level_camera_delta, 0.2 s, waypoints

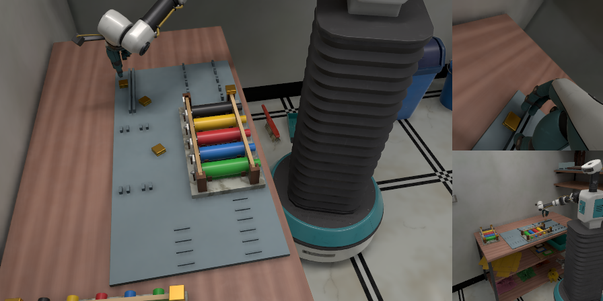R -350 710 1021, 0 100 -1, -34 1 94, 36, tips 15 22 124, 23 72 125, 6 72 125, -10 41 66, -22 39 59. Base. Camera 1621, -1 73 68, 100 1 0

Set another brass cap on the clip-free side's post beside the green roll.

R496529516501505499500t500500500i500499500m500500501r500500499l500500499 B500500500
